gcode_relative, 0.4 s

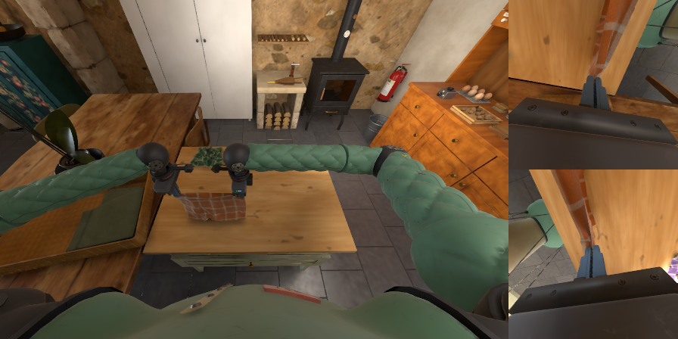R 505 53 1016, 0 0 -100, 100 0 0, 2. L 508 310 1016, 0 1 -100, -100 1 0, 2. Base. Head 0 50. Camera 140 4 1608, 64 0 -77, 0 -100 0

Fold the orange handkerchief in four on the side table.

T1 G91 G1 X-9.3 Y1.7 Z24.3 A0.0 B0.0 C0.0 S0.3
T2 G91 G1 X-9.3 Y-2.0 Z24.2 A-0.2 B0.1 C0.5 S1.5
